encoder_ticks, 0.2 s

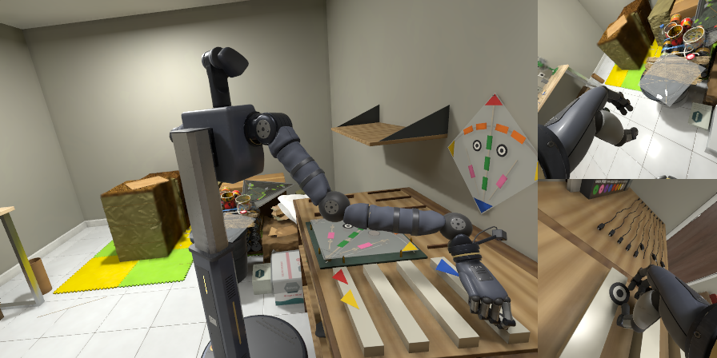R joints -7 40 69 51 -18 -72 72, 53 -836 878, -3 -3 -100, -75 -66 5, 16, tips 17 25 106, 17 69 108, 7 44 71, -10 41 63, -21 39 57. L joints 69 77 -83 122 53 -108 134, 400 439 1064, 0 0 -100, 0 -100 0, 33, tips 15 -23 125, 24 -71 126, 6 -71 125, -10 -40 66, -21 -39 59. Torso joints 842. Base. Camera -640 -823 1427, 71 65 -27, 65 -76 -11
1973,2503,2830,2628,1846,1228,2870,16,17,25,106,17,69,108,7,44,71,-10,41,63,-21,39,57,2834,2922,1102,3441,2647,820,3576,33,15,-23,125,24,-71,126,6,-71,125,-10,-40,66,-21,-39,59,842,0,0,2048

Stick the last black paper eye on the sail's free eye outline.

1971,2502,2833,2642,1848,1218,2865,16,17,25,106,17,68,108,7,44,72,-10,40,64,-21,39,57,2834,2922,1101,3441,2647,821,3576,33,15,-23,125,24,-70,126,6,-70,125,-10,-40,66,-21,-39,59,842,0,0,2048
